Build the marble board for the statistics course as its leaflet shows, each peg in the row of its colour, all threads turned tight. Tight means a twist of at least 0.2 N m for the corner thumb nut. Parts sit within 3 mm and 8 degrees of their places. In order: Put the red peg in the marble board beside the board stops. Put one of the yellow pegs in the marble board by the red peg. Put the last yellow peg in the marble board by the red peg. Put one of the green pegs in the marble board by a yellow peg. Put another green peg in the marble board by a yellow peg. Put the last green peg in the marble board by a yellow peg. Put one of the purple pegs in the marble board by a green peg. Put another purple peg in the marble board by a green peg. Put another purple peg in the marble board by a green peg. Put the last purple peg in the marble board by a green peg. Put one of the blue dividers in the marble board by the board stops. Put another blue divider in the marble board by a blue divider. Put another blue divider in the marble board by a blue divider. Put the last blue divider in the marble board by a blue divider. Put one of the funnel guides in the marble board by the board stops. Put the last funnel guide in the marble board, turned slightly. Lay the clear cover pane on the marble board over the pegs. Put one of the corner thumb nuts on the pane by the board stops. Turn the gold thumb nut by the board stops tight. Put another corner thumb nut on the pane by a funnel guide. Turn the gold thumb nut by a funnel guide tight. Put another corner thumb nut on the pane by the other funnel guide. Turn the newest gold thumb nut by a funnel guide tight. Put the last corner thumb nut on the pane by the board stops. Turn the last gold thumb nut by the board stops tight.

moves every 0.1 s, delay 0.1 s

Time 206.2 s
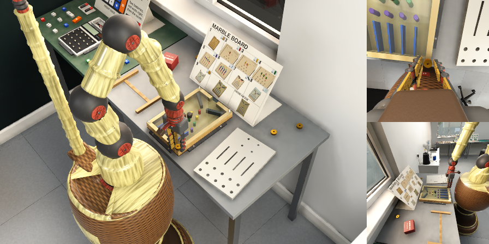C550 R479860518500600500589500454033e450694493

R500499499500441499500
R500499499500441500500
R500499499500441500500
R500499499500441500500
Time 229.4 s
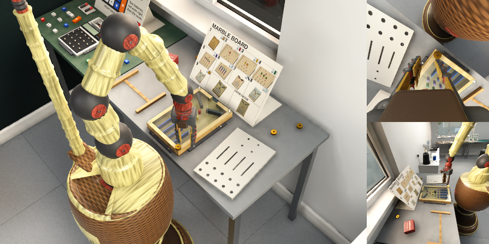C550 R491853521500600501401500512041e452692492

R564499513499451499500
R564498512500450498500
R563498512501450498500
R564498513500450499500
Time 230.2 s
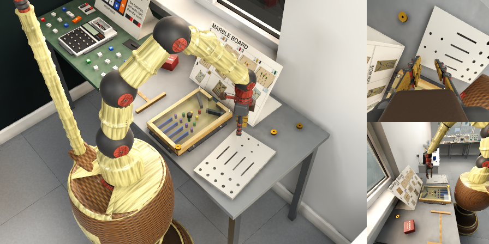C550 R551854534499600500489500401041e489709504

R562499513501452498500
R553504511501459499500
R541511509500467499500
R525519506500479498500
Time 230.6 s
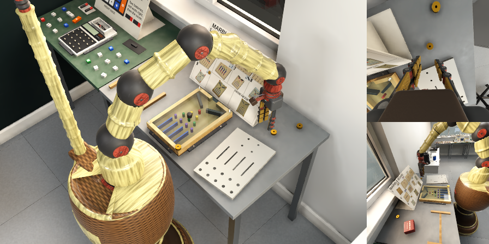C550 R574855539498600500548501412041e501718507

R510524503500490498500
R502520501
R499512500
R498505500
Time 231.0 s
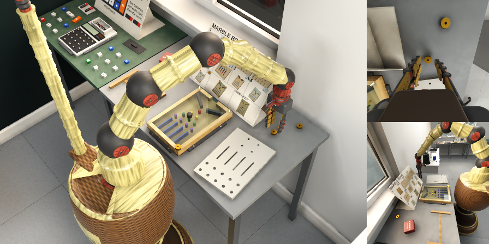C550 R582865541499600500565500424041e509727510

R498502500
hold
hold
hold
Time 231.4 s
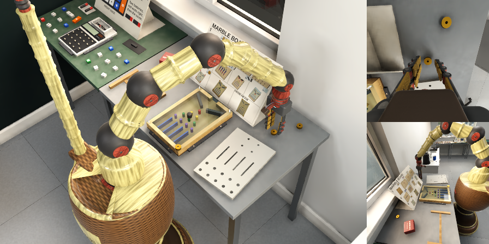C550 R582866541500600500564500424041e509728510

hold
hold
R497498500
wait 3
R499505500
R499511499
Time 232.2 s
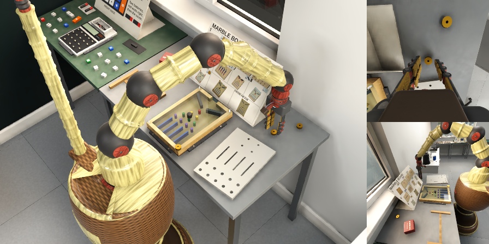C550 R581866541500600500564500424041e508727510

R499512499
R500506500
R499501500
hold
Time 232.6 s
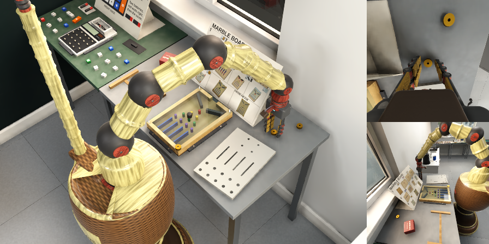C550 R582871541499600500564500424041e510730511

hold
hold
R499499500500500500460
hold
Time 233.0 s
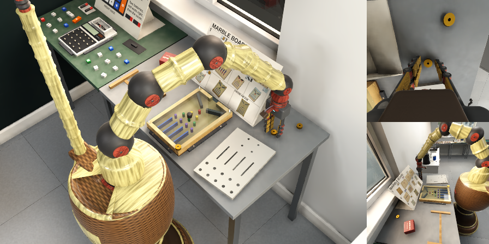C550 R581871541500600500564500424041e510730511

hold
hold
hold
hold
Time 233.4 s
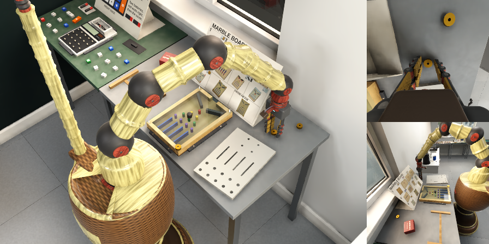C550 R582871541500600500564500424033e510730511

hold
hold
hold
hold
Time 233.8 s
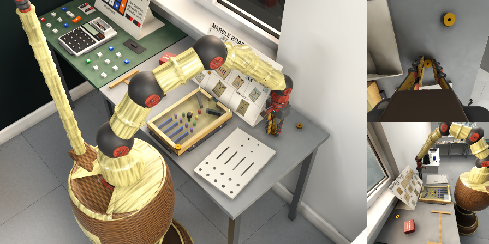C550 R582871541499600500564500424023e510730511

R499497500
R499491500
R498483500
R497471500
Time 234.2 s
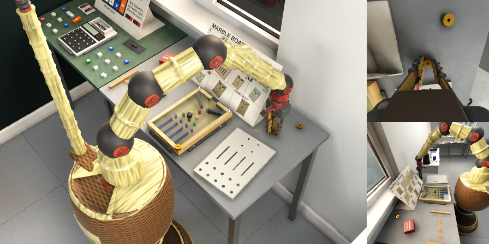C550 R582869541500600500564500424023e510730510

R493462499
R481463498
R467471498500500500500
R453484503
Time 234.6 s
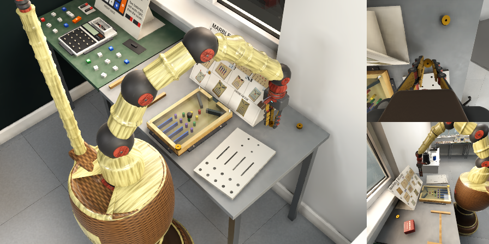C550 R574854540500600500564500423023e500717507

R445492510
R445498523
R450498535
R455499542
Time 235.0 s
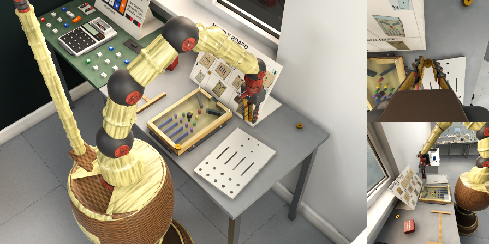C550 R554853547501600500564499423023e489710509

R460499543
R469499536
R478500526
R488503514
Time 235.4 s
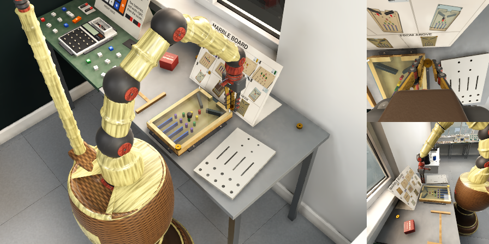C550 R538853564501600499564499424023e481708517

R496507504
R500507500
R500505499
R500502499
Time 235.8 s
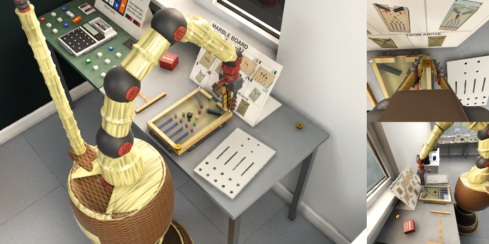C550 R536856566500600500564500424023e481710519

R500501499
hold
R499500499
hold
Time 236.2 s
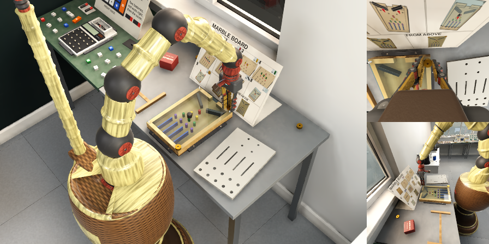C550 R536857566500600500564500424023e481711520

hold
R500498499
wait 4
R501499498
hold
hold
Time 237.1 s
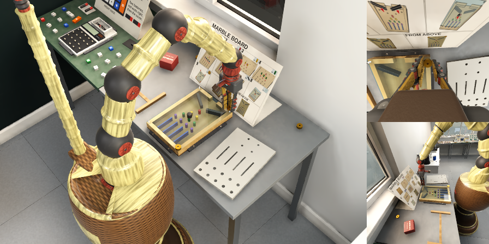C550 R536857566500600500564500424023e481711520

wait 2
R500498499500499500500
R500500499
R500502499
R500504499
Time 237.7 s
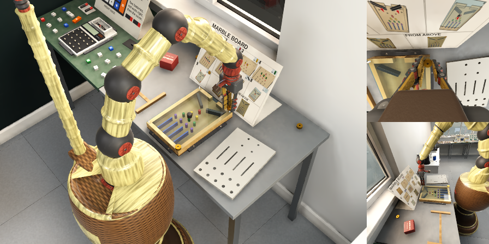C550 R536858566500600500565500424023e482711520

R500504499
R499504499
R499503498
hold
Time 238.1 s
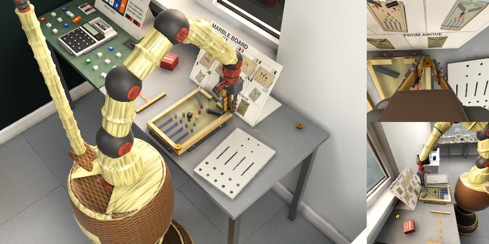C550 R536860566500600500565500424023e483712521

R500500499
hold
hold
R500498499
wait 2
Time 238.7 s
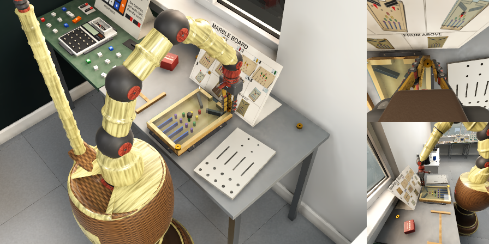C550 R536860566500600500565500424023e483713521

hold
R500499499500500500510
R500500499
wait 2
R500500499501499500500
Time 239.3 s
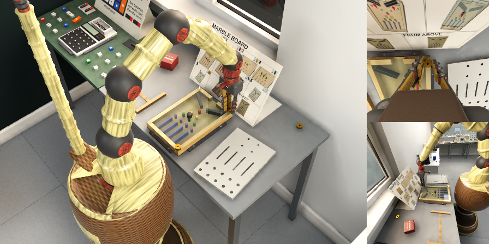C550 R536860566500600500565500424026e483713521

R499499498501494500500
R499498498500476499500
R500497499500456499500
R500497500500447500500
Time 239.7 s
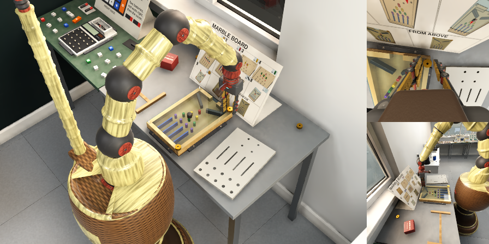C550 R536861566500600500582500443033e483713521

R501497500500446500500
R500498500500446499500
R500498500500446499500
R499498499500445499500
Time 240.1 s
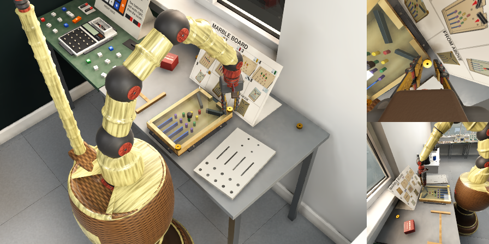C550 R537860566500600500598500522033e483713521

R500498499500445499500
R500498499500446500500
R500498499500446500500
R500499499500446499500
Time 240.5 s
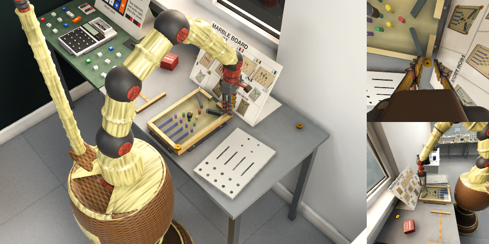C550 R537860566500600500550500587033e483713521

R499499499500446499500
R499498499500446499500
R500498499500449500500
R500498499500468500500
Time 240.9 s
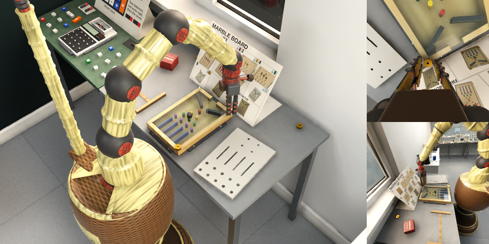C550 R537860566500600500471500596033e482713521

hold
R499499499500499500500
hold
hold
R500498499
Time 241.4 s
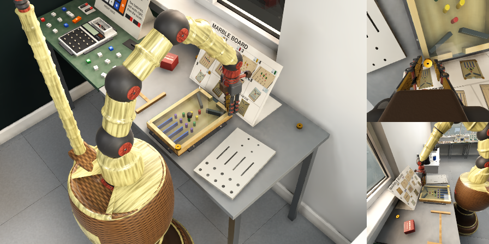C550 R537860566500600500454500589033e483713521

R500498499500500500486
hold
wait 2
R500498499500501500500
R500498499500502500500
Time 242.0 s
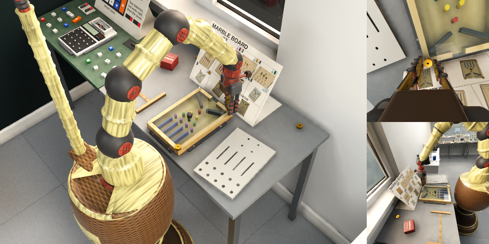C550 R537860566500600500454500589025e483713521

R500498499500515500500
R500499499501538500500
R500499499501553500493
R500499499500558500504
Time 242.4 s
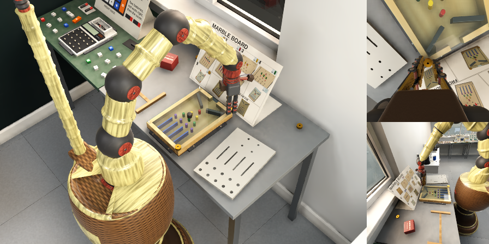C550 R537860566500600501491499600023e483713521

R499499500500559500500
R500499500501559501500
R500499500501559501500
R500498500500559500500
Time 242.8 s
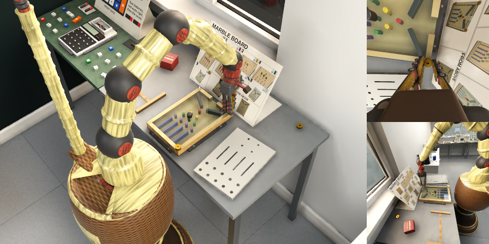C550 R537860566500600500579500561023e483713521

R500499500500559500500
R500499500501559500500
R501499500501559500500
R501499500501559500500
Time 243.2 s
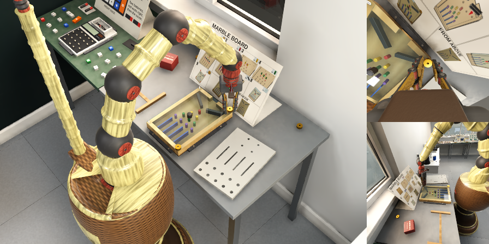C550 R536860566500600499597500477023e483713521

R501499500501559500500
R501499500501559500500
R501499500501559500500
R502499500501559500500
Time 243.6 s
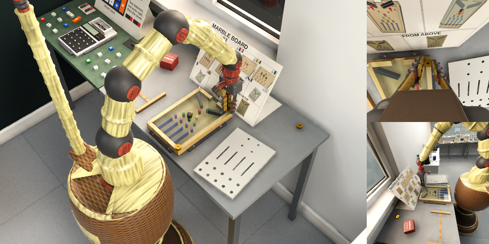C550 R536860566500600499543499410023e483713521

R502499500501559500500
R502499499501559499500
R502499499501559499500
R502499499501559499500
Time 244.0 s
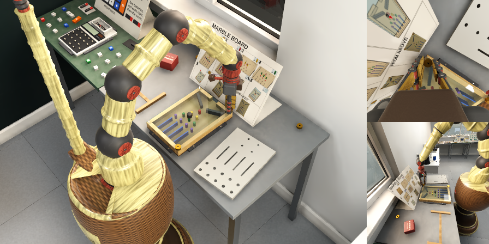C550 R536860566500600499466499406023e483713521

R501499499501559499500
R501499499501559499500
R501499498501559499500
R501499498501559500500
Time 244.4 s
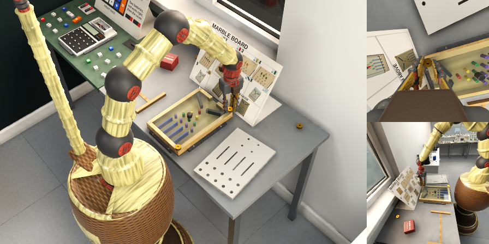C550 R536860566500600500402500478023e483713521

R501499498500559500500
R501499498500559500500
R500499498500546500500
R500499498500522500500
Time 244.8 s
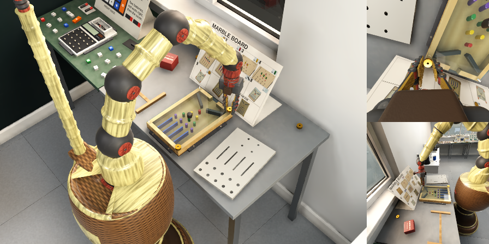C550 R537861566500600500414500551023e483713521

hold
hold
R500499499500500500510
hold
R500499499500499500500
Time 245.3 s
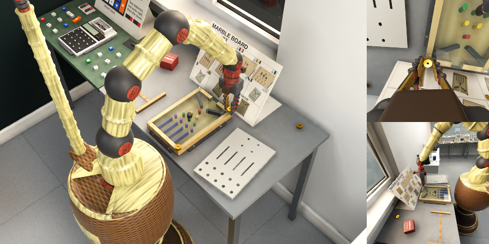C550 R537861566500600500420500560023e483713521

hold
R500498499500499500500
R499498499500494500500
R499498499500474500500
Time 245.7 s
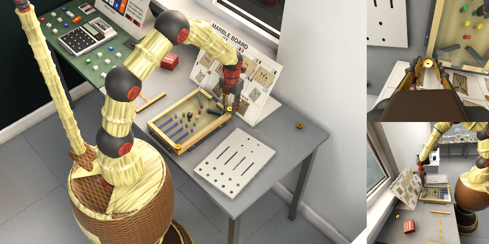C550 R537861566500600500418500557033e483713521

R499498498500453499500
R500498499500443499500
R500499499500441500500
R500499499500441500500
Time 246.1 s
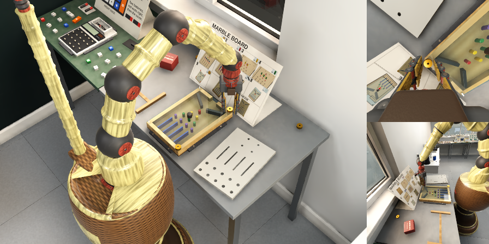C550 R537861566500600500402500481033e482713521

R500498499500441500500
R500498499500441500500
R500498499500441500500
R499499499500441499500
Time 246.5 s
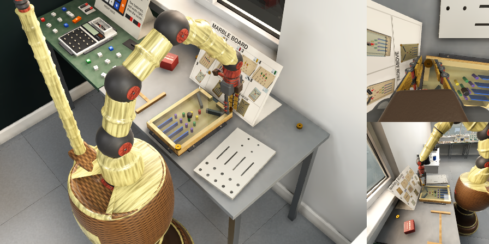C550 R537861566500600500444500417033e483713521

R499499499500441499500
R499498499500441500500
R500498499500442500500
R501499499500442499500
